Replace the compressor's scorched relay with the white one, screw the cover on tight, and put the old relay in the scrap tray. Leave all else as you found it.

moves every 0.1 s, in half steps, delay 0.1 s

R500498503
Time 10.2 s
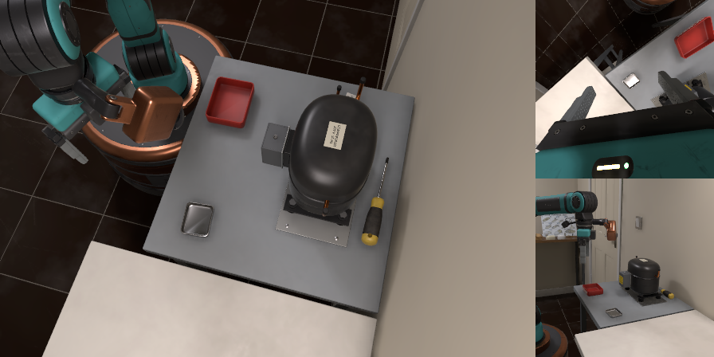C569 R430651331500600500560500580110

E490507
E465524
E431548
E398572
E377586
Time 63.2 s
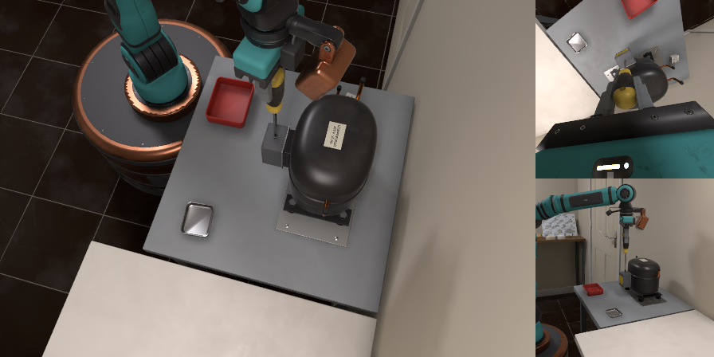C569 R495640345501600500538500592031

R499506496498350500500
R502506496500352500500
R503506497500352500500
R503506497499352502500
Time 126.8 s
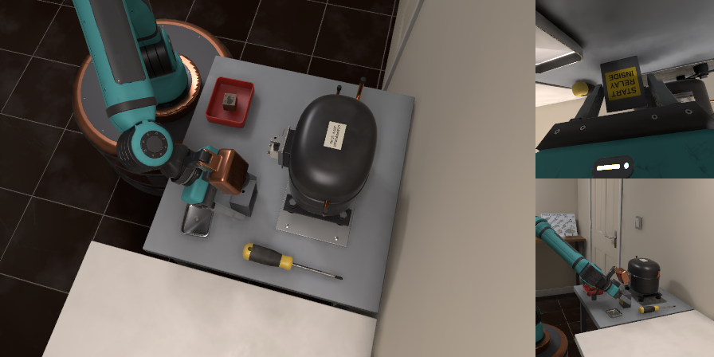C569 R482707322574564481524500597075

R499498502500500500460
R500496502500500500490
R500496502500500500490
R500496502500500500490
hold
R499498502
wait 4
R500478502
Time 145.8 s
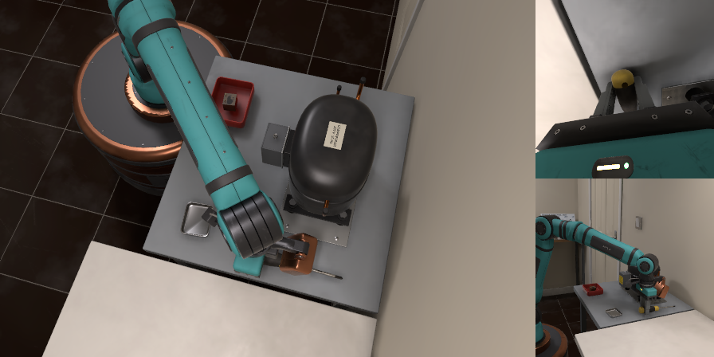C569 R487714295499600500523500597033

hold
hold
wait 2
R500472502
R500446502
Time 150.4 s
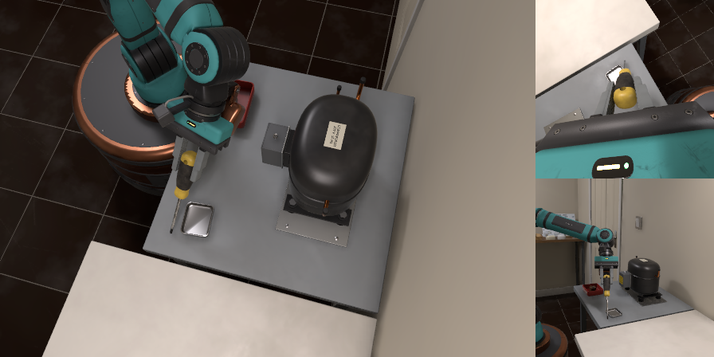C569 R455682326468579448415500552032

R498494501498500501500
hold
hold
hold
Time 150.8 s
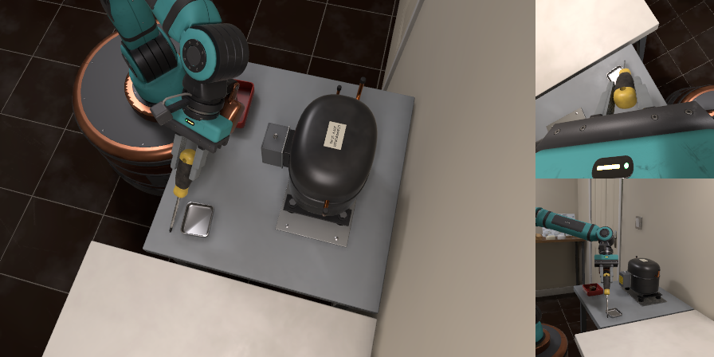C569 R455680326468579448415500552032

R514482508505494497490
R532464513512486493500
R556436522522474489500
R573416529529466486500
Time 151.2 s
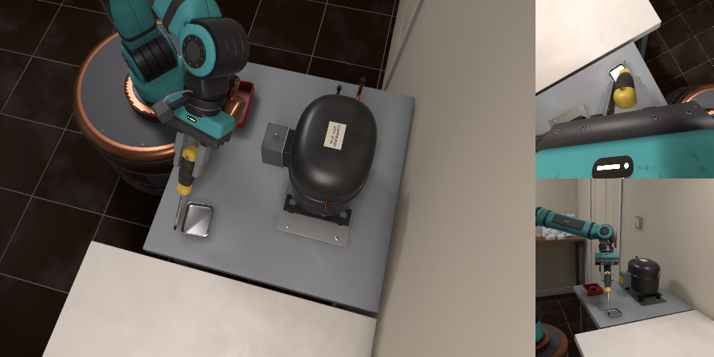C569 R457678327472582450413500549031

R585400536535460486500
R594390539538456486500
R597386542540454488500
R597384543541452490500
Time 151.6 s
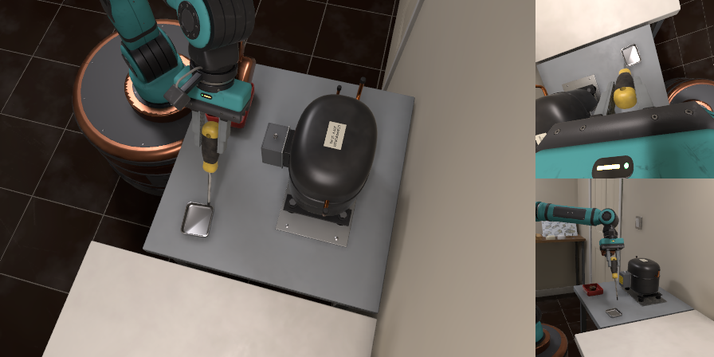C569 R471663332488592462404499529031

R595384545544452492500
R593384544544452495500
R589388545542456496500
R581398541540458499500
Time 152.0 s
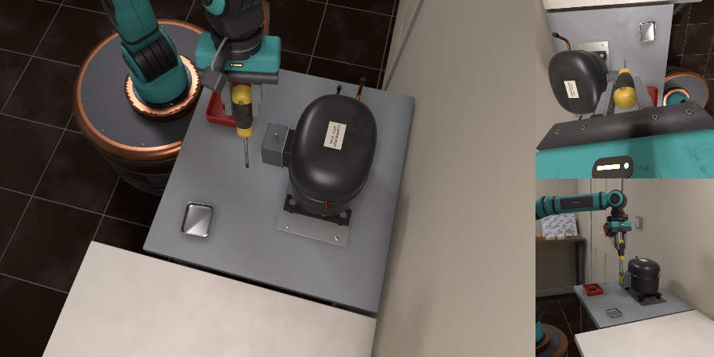C569 R486644339499598482400499503031

R562434532530468500500
R541472522520478501500
R521498512
R507502507504496501500
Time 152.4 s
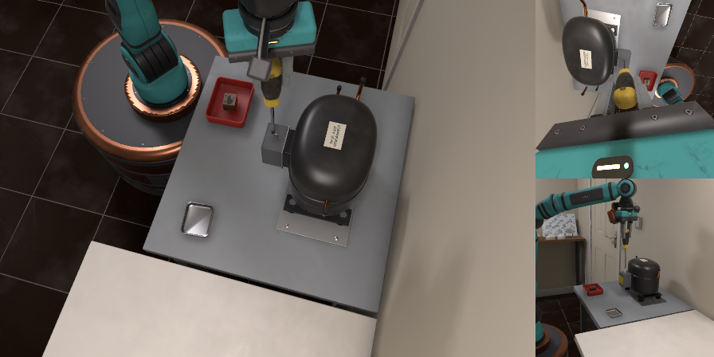C569 R496635343500600498401500486031

hold
R500498502502500500500
hold
hold
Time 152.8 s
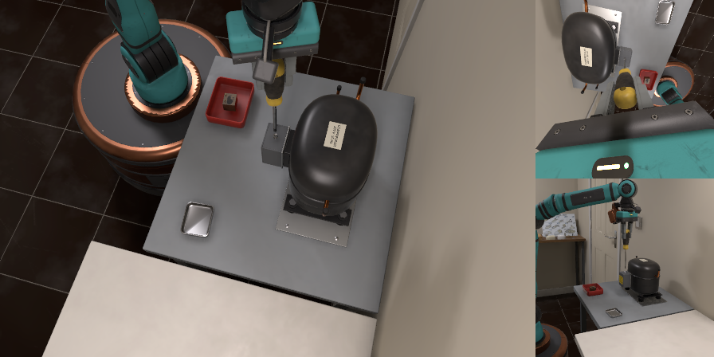C569 R496635344500600500401500485031

hold
R500508500502498500500
R500518500
R500520498
R500512500502500500500
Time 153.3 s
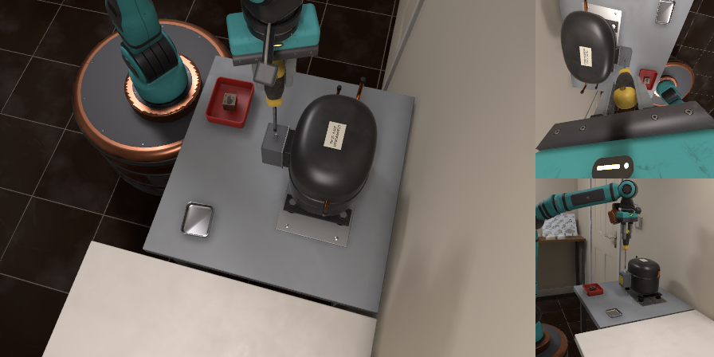C569 R496637344500600501401500484031

R498502502
hold
hold
hold
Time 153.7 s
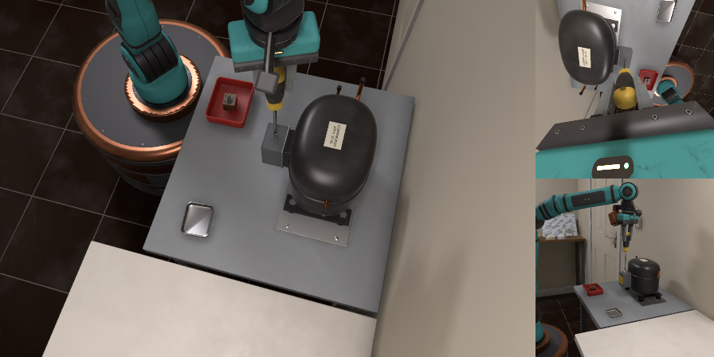C569 R496638343500600502401500484031

hold
R500508502500502500500
R500516502500506500500
R500516502498518500500
R498510502498534500500
R498506502500572500500
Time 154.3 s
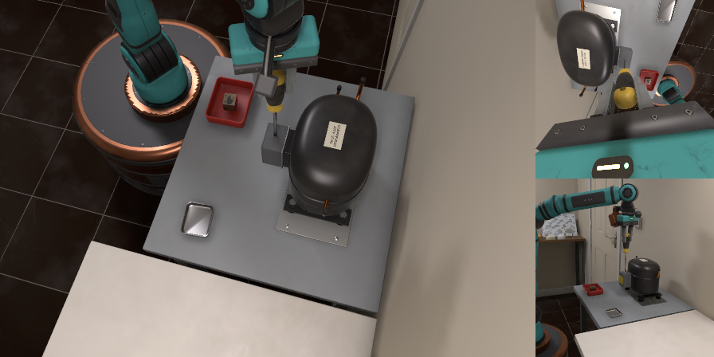C569 R496640343500600501401500488031

R496506502500608500500
R496506502500636500500
R494506503500648500500
R495506504500652500500
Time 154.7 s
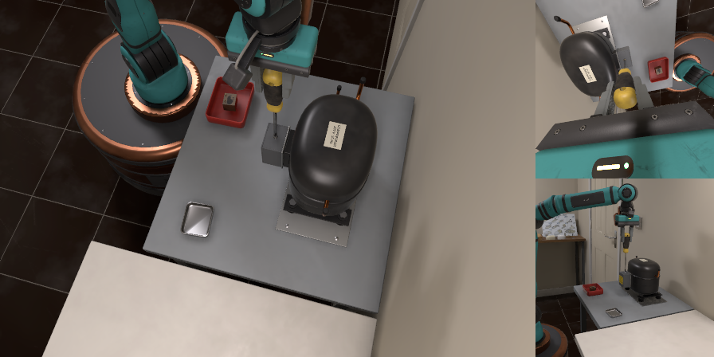C569 R496640344501600501406500535031

R495506503500652500500
R496506504500650500500
R497506505500648500500
R498506506500646500500
